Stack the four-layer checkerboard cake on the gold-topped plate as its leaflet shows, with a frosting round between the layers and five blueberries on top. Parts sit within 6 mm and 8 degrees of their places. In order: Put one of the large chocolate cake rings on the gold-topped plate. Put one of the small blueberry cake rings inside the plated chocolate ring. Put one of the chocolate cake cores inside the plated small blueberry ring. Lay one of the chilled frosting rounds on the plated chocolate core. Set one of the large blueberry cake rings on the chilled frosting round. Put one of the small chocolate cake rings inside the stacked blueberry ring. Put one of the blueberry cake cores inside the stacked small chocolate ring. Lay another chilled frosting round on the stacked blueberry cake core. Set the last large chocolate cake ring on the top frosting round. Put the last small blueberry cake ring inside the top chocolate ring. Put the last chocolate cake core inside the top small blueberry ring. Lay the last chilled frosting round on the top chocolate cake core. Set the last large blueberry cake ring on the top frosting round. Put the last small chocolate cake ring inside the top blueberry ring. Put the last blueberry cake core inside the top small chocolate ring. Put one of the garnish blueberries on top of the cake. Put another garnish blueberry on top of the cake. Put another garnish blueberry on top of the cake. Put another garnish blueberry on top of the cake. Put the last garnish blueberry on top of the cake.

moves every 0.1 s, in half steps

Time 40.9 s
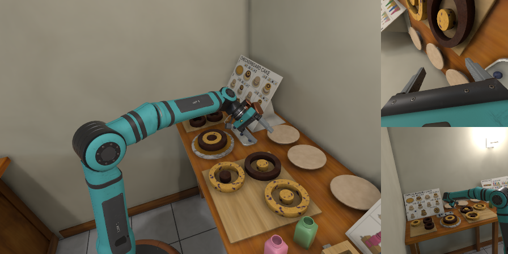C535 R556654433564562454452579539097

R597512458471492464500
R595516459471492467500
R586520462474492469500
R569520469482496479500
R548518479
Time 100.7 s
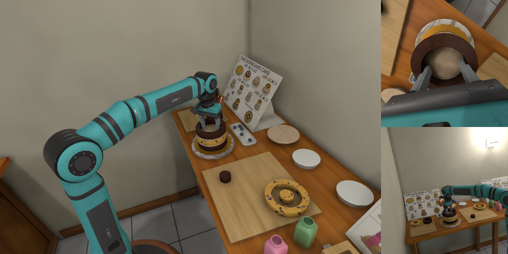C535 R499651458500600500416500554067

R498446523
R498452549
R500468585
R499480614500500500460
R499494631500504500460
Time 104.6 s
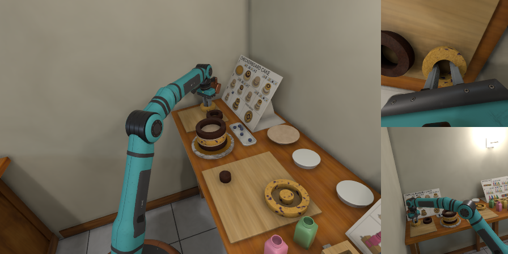C535 R500673545500600500432500574026

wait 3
R500474494
R499448489
R499414472
R499394450
R499392424
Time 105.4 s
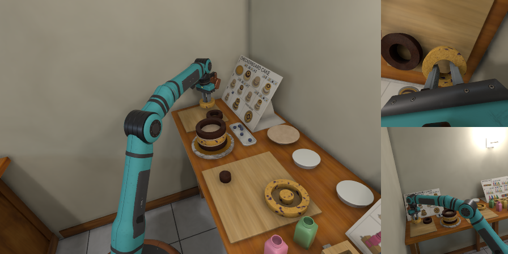C535 R499662542500600500432500574026

R500404402
R501422384
R500434375
R501448368
R501456365
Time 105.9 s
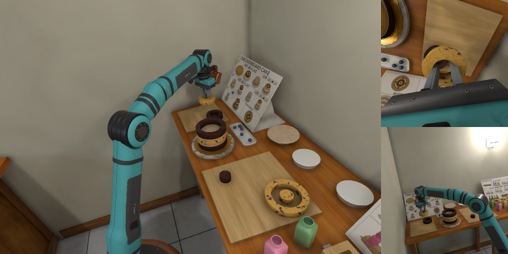C535 R500645518500600500432500574026

R500466364
R500470361
R498478360
R499484358
R498492360
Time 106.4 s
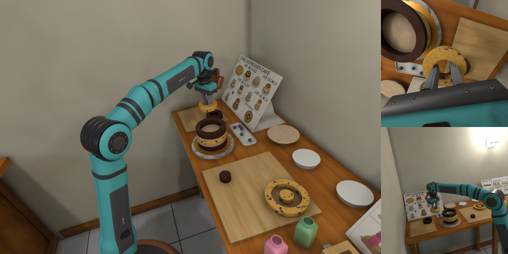C535 R500640489500600500432499574026

R499496361
R500504370
R499510383501500499500
R499514409
R499512436
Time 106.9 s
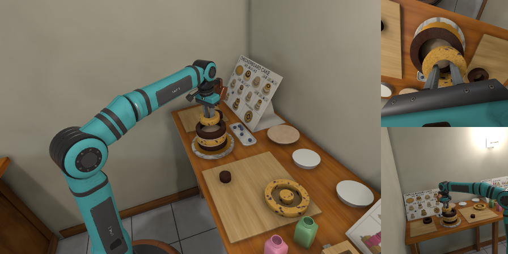C535 R500641462500600501432499574026

R498508466
hold
hold
R499496499
hold
hold
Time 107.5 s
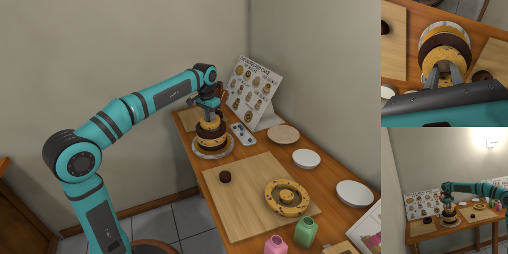C535 R500642458500600501432499574026

hold
R497498500
hold
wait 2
R497506500497500500500
R499516501
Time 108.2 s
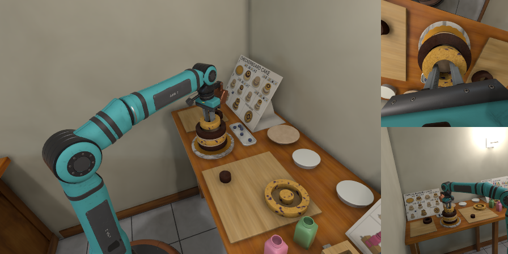C535 R499643458500600501432500574026

R499526501
R499530499
R499530499
R499530499
R499524499
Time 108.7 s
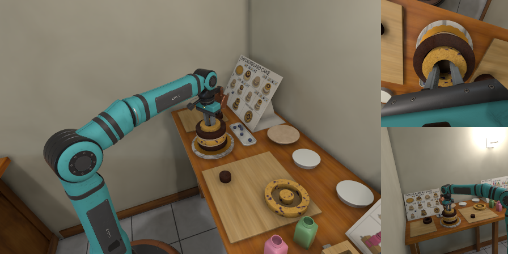C535 R499649458500600500432500574026

R499516499
R499508499
hold
hold
R499498499500500500490
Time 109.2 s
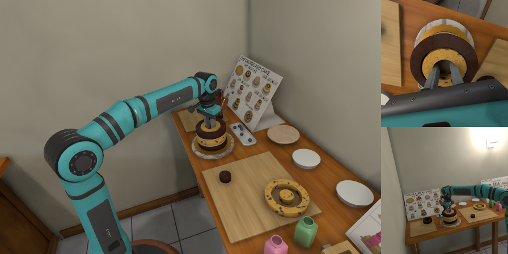C535 R499652458500600500432500574026

hold
hold
hold
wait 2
R499478499
R498458496
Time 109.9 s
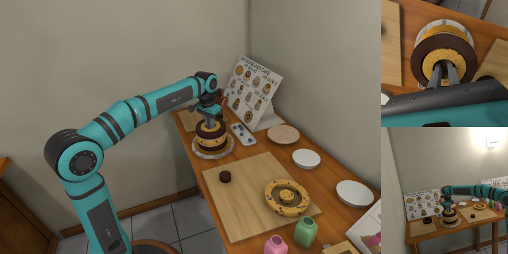C535 R499651458500600499432500574016

R499436489
R502428474
R505442447
R508464423500500500540
R513492400
